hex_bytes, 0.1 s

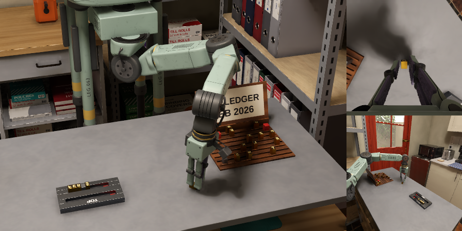R 71 959 1270, -8 100 5, -58 0 -82, 24. Base. Camera 998, 0 51 86, 100 0 0

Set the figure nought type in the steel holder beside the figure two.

8057FD81A800800800CBC800800800
